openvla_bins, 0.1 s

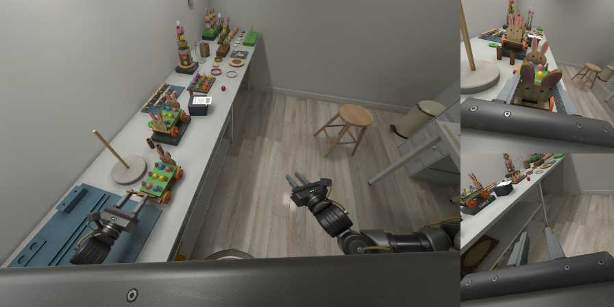R 249 91 678, -28 -52 81, 96 -24 18, 30. L -348 158 648, 30 -67 68, 95 24 -18, 56. Base. Camera 750, 0 -59 -81

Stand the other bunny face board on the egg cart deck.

128 128 128 128 128 128 69 127 129 128 128 129 129 107 128 128 128
